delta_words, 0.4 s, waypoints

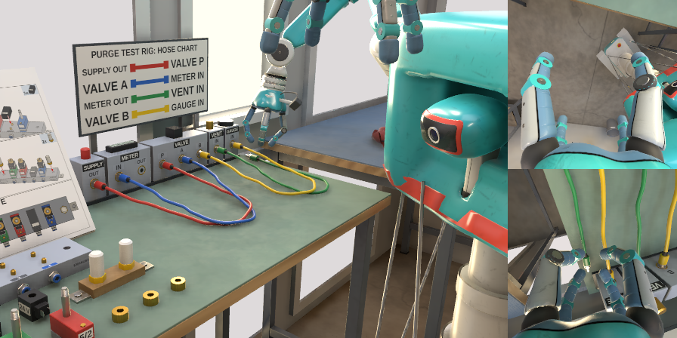R 30 331 1259, -17 98 -13, -98 -16 9, 34, tips 0 -24 123, 24 0 123, 0 24 123, -24 0 123. L 84 35 493, 0 100 0, -31 0 95, 126, tips 0 73 123, 73 0 123, 0 -73 123, -73 0 123. Base. Camera 392, 1 31 95, 100 -3 0

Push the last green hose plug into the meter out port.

R right 2 down 22 away 4 cw 1 open 1t500499499i500500500m500500500r500500500 L left 1 B500500500
